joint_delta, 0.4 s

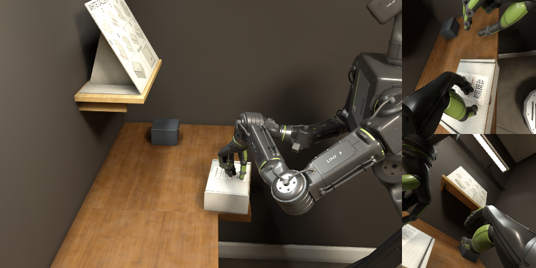R joints -7 39 -38 125 -73 -47 93, 446 -171 953, 87 3 -49, 49 2 87, 24, tips 15 27 124, 24 66 126, 7 66 125, -10 40 66, -21 39 59. L joints 51 20 -63 101 45 -82 23, 444 -2 887, -15 13 -98, -71 67 20, 31, tips 15 -23 124, 24 -68 125, 7 -69 125, -10 -40 66, -21 -39 59. Torso joints 459. Base. Camera 367 1228 1593, 15 -90 -42, -98 -17 3

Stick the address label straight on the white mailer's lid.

R499500500501499500500501t500500501i500500500m500500500r500500500l500500500 L537479517411531514443503t500500500i500495501m500496501r500500500l500500500 B500500500
